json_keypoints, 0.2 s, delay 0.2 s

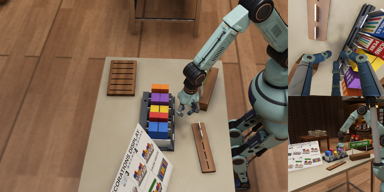R 418 231 91, 10 1 -99, 98 -16 10, 27, tips 0 -22 147, 18 10 146, -18 11 146. Base. Camera 494 1274 1389, 7 -65 -75, -100 -8 -2
{"arm": {"points": [406.0, 229.8, 210.5, 395.2, 234.3, 88.8, 441.0, 226.9, 93.4], "thumb": [0.0, -21.9, 146.5], "index": [18.3, 10.5, 146.4], "middle": [-18.1, 10.5, 146.3]}, "base": [0.0, 0.0, 0.000]}

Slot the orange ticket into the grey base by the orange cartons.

{"arm": {"points": [346.0, 301.6, 197.2, 330.0, 318.1, 76.9, 364.4, 284.5, 77.4], "thumb": [0.0, -22.5, 146.5], "index": [18.8, 10.6, 146.4], "middle": [-18.6, 10.6, 146.3]}, "base": [-0.1, -0.1, 0.000]}
